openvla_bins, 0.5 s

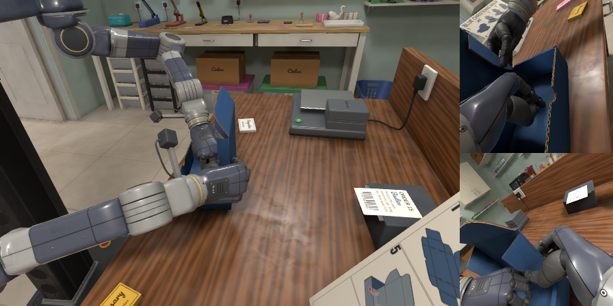R 4 24 593, 9 -22 97, 100 1 -9, 22, tips 14 15 124, 21 53 126, 4 52 126, -12 51 122, -28 53 109. L -57 66 703, 11 90 42, -39 -34 86, 0, tips 14 -50 116, 24 -44 124, 3 -46 123, -12 -51 122, -28 -53 109. Base. Camera 448, -4 -84 -54

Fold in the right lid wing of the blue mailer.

129 128 128 128 128 128 1 130 150 122 127 114 122 129 118 124 129 124 125 128 126 128 128 128 128 128 128 128 0 128 128 128 128 128 128 128 128 128 128 128 128 128 128 128 128 128 128
